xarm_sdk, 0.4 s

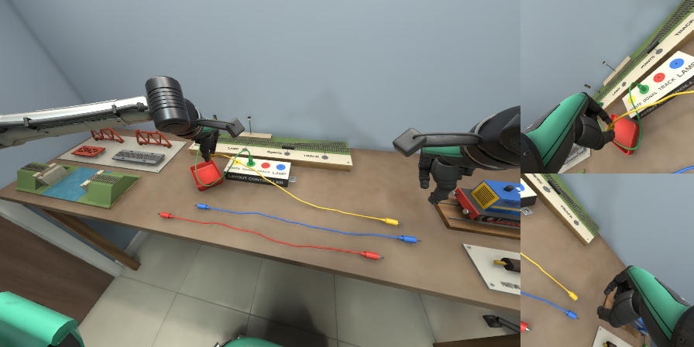R 483 -225 141, -4 -24 -97, 100 -1 -4, 13, tips 15 27 124, 15 67 126, 6 44 74, -10 40 66, -22 39 59. L 522 269 133, 6 23 -97, -99 -8 -8, 2, tips 12 -34 125, 16 -57 126, 7 -45 65, -10 -43 57, -22 -41 52. Base. Head 15 31. Camera 183 23 417, 70 22 -68, 25 -97 -6
right.set_servo_cartesian([482.9, -225.3, 141.0, -177.5, 14.2, 90.2])
right.set_gripper_position(118)
right.move_thumb(14.9, 26.9, 124.4)
right.move_index(14.9, 66.9, 125.9)
right.move_middle(5.8, 43.5, 74.1)
right.move_ring(-9.8, 40.2, 66.2)
right.move_little(-21.7, 39.3, 59.3)
left.set_servo_cartesian([521.8, 268.8, 132.5, -175.2, 13.0, -84.3])
left.set_gripper_position(22)
left.move_thumb(12.2, -33.6, 124.7)
left.move_index(16.3, -57.4, 125.6)
left.move_middle(6.5, -44.6, 64.9)
left.move_ring(-10.1, -42.8, 57.3)
left.move_little(-21.9, -41.4, 52.1)
base.move(0.0, 0.0, 0.0)
head.move(14.7, 30.8)

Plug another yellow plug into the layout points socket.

right.set_servo_cartesian([486.5, -216.9, 110.0, -179.9, 22.4, 87.1])
right.set_gripper_position(76)
right.move_thumb(15.4, 30.4, 123.9)
right.move_index(15.4, 61.9, 124.4)
right.move_middle(6.9, 43.5, 74.1)
right.move_ring(-9.9, 40.3, 65.7)
right.move_little(-21.5, 39.4, 59.1)
left.set_servo_cartesian([521.8, 268.8, 132.6, -175.2, 13.0, -84.3])
left.set_gripper_position(0)
left.move_thumb(13.7, -41.7, 122.6)
left.move_index(16.9, -49.6, 123.8)
left.move_middle(6.5, -44.6, 64.2)
left.move_ring(-10.2, -42.6, 57.6)
left.move_little(-21.5, -41.4, 52.3)
base.move(-0.1, 0.1, 0.0)
